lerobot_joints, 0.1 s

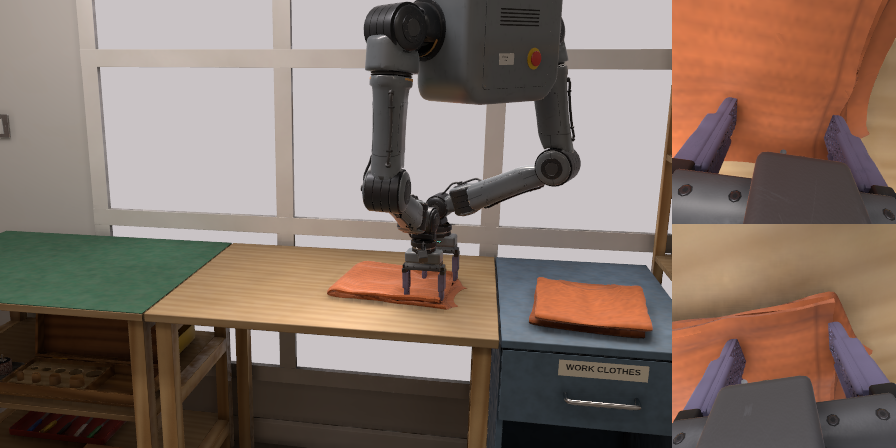R joints -15 7 -15 88 -6 -73 81, 290 -188 824, -3 -2 -100, -85 -53 4, 80. L joints -3 7 -58 79 -10 -71 10, 201 -31 823, -3 -2 -100, -85 -53 3, 84. Torso joints 751. Base. Camera -1090 1308 1478, 76 -61 -24, -62 -78 0
{"right_j1.pos": -15.5, "right_j2.pos": 7.1, "right_j3.pos": -15.3, "right_j4.pos": 87.6, "right_j5.pos": -6.2, "right_j6.pos": -72.6, "right_j7.pos": 80.6, "right_grip.pos": 85, "left_j1.pos": -2.7, "left_j2.pos": 7.1, "left_j3.pos": -58.1, "left_j4.pos": 79.3, "left_j5.pos": -10.3, "left_j6.pos": -71.5, "left_j7.pos": 10.2, "left_grip.pos": 90, "t1.pos": 750.7, "forward.pos": 0.0, "left.pos": 0.0, "turn_left.pos": 0.0}

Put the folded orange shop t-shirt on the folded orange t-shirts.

{"right_j1.pos": -15.7, "right_j2.pos": 7.1, "right_j3.pos": -15.3, "right_j4.pos": 88.7, "right_j5.pos": -6.1, "right_j6.pos": -73.9, "right_j7.pos": 80.6, "right_grip.pos": 85, "left_j1.pos": -3.4, "left_j2.pos": 7.1, "left_j3.pos": -57.3, "left_j4.pos": 80.8, "left_j5.pos": -11.0, "left_j6.pos": -72.6, "left_j7.pos": 10.1, "left_grip.pos": 90, "t1.pos": 750.5, "forward.pos": 0.0, "left.pos": 0.0, "turn_left.pos": 0.0}
